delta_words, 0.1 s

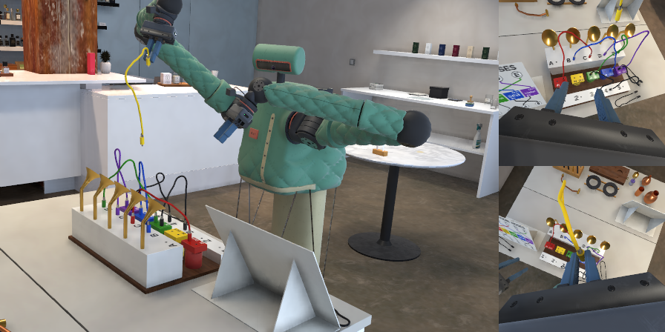R -327 115 1843, -23 87 -44, -96 -15 22, 12. L -75 355 1765, -61 77 -20, -31 0 95, 50. Base. Camera 780, 2 25 97, 100 -6 0

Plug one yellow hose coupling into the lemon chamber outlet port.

R right 43 down 15 near 13 ccw 4 tipleft 5 close 12 L near 1 tipaway 0
